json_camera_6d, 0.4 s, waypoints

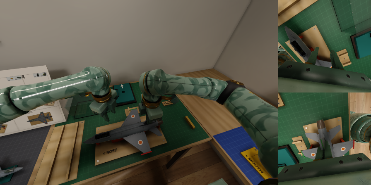R 44 125 441, -1 74 67, 28 65 -71, 3. L -138 107 464, 1 73 68, 40 -63 67, 39. Base. Camera 1288, 0 -73 -68
{"right": {"position": [0.044, 0.125, 0.441], "rotation": [0.960, -0.183, 0.210, 0.278, 0.649, -0.708], "gripper": 0.003}, "left": {"position": [-0.138, 0.107, 0.464], "rotation": [-0.915, -0.270, 0.298, 0.403, -0.629, 0.665], "gripper": 0.039}, "base": [0.000, 0.000, 0.000]}

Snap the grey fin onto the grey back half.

{"right": {"position": [0.044, 0.125, 0.441], "rotation": [0.960, -0.183, 0.210, 0.278, 0.649, -0.708], "gripper": 0.020}, "left": {"position": [-0.138, 0.107, 0.464], "rotation": [-0.915, -0.270, 0.299, 0.402, -0.628, 0.666], "gripper": 0.039}, "base": [0.000, 0.000, 0.000]}
